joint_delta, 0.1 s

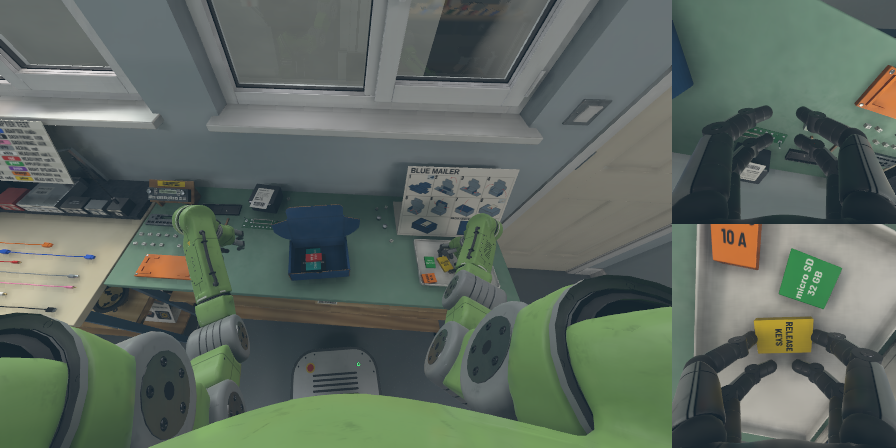R joints 38 8 43 28 29 -95 -23, 453 -489 19, 0 0 -100, 97 23 0, 56, tips 18 -36 146, 18 37 146, -18 17 142, -18 -17 142. L joints 20 -13 51 69 40 -112 -63, 518 345 142, 26 4 -97, -17 99 0, 26, tips 18 21 147, 18 -21 147, -18 -21 147, -18 21 146. Torso joints 820. Base. Camera 104 -5 855, 56 -4 -83, -6 -100 0

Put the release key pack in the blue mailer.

R500501499499499500500485t500511499i500484498m500505503r500495503 L500500500500500500500501i500500500m500500500r500500500
